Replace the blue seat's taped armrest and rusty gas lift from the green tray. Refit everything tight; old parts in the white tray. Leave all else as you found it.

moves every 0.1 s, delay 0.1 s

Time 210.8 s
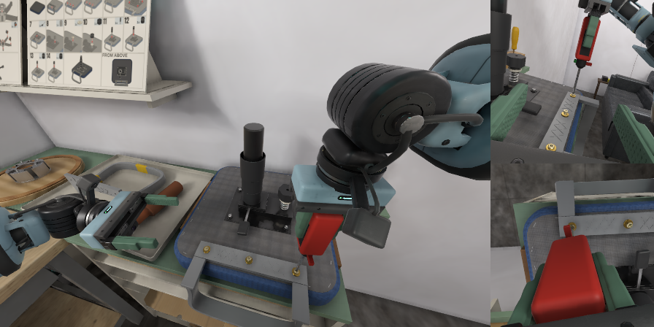C535 R531564287499600501400499504042e608513276 L461569300600500495495500400090e360555242 E500535

R500505500
hold
hold
hold
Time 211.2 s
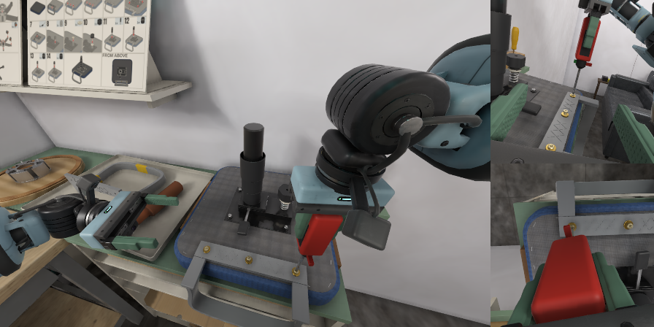C535 R531564287500600502400500503042e608512276 L460569300600500495495500400090e360555243 E500535

hold
R501505501499503500500
hold
R501503500499502500500 L509501499
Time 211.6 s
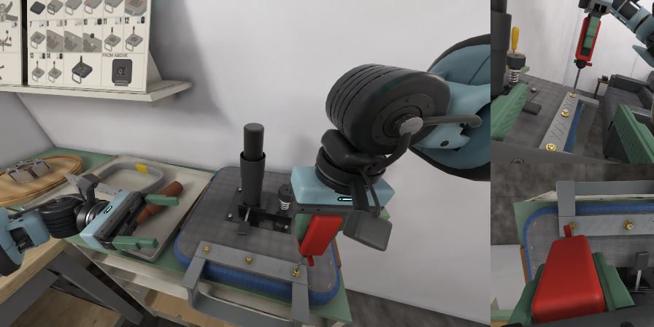C535 R531564287500600502400500502042e608512276 L460569300600500495495500400090e360555243 E500535

R501500500499501500500 L526501496
R501498500500499500500 L539501493
R501496500500496500500 L542501492
R495491501 L541501491
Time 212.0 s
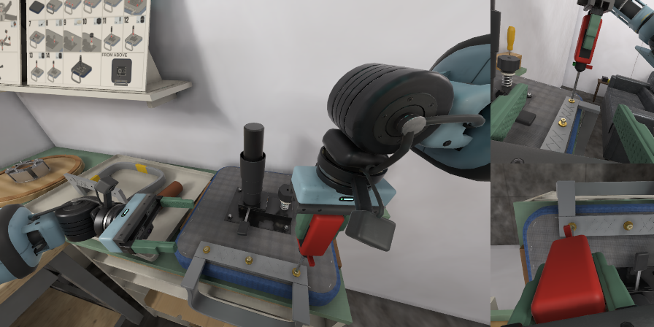C535 R531564287499600502400499500042e609513276 L475570297600500494494500400090e363559249 E500535

R484485503500499499500e482487505 L540502491
R471485506500501499500e471485510 L531502493500499500500
R459492510500503500500e461488515 L514501497
R452497511500504500500e454491517
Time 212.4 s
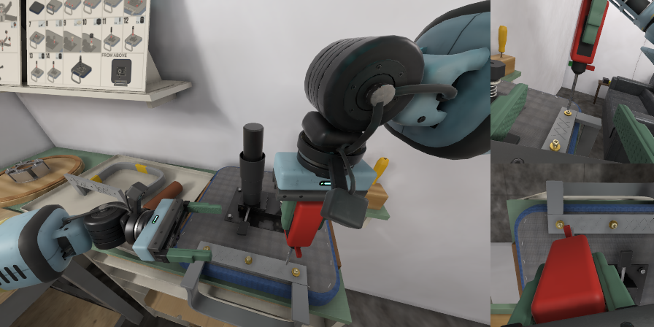C535 R520559289500600501400500501042e597508280 L487570294600500495495500400090e368562256 E500535

R450498511500504500500e452493515
R461499508500503501500e463496510
R481500504e483498504
hold
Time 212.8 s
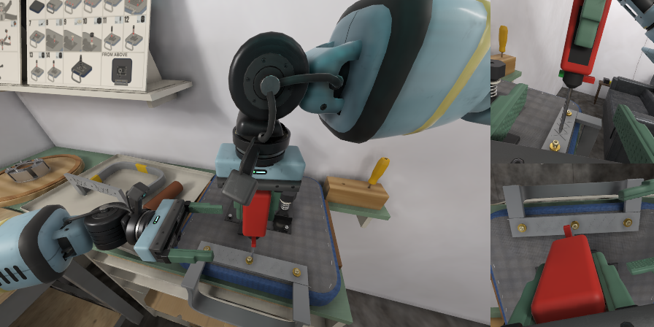C535 R504559293500600501400500505042e582506284 L487570295600500495495500400090e368562256 E500535

hold
hold
R500503501
R500508501
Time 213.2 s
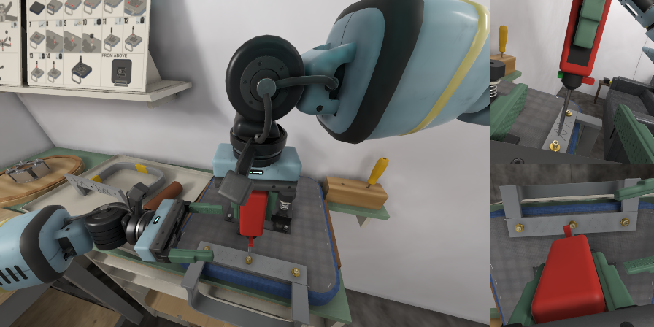C535 R505560293500600501400500505042e582506285 L487570295600500495495500400090e368562256 E500535

R501513501
R501514500
R500509500
hold
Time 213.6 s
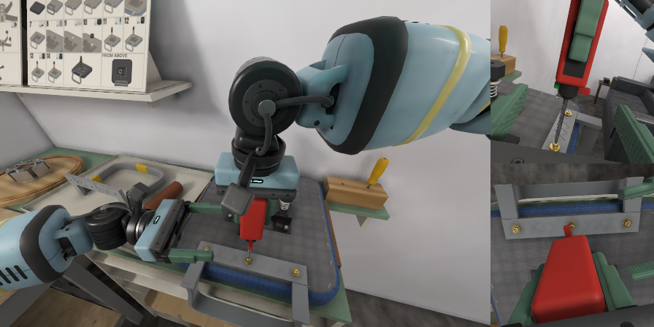C535 R505563294499600502400499505042e582508286 L487570295600500495495500400090e368562257 E500535

hold
hold
hold
hold
